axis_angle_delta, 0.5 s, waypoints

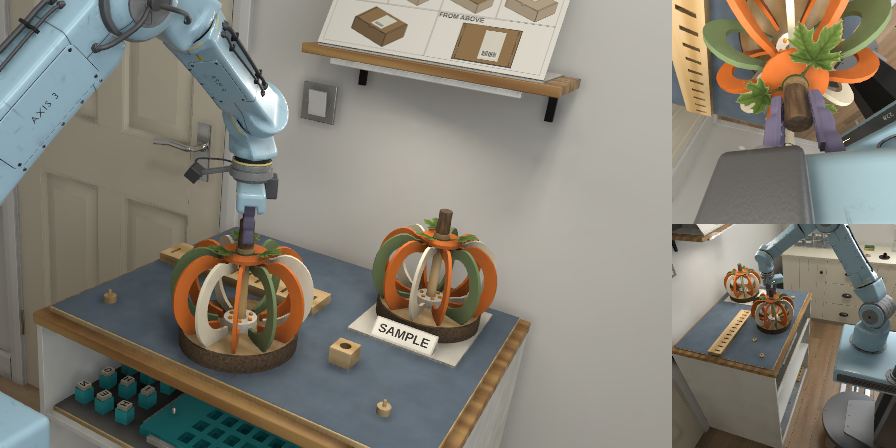R 581 -96 216, 1 0 -100, -80 -59 0, 25. Base. Camera -264 -664 610, 85 41 -34, 47 -87 12

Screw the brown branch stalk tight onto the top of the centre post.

position: 0.0 -1.2 -0.2; rotation: 0.00 0.00 -1.00 66.0; gripper: 1.9
base: 0.0 0.0 0.0
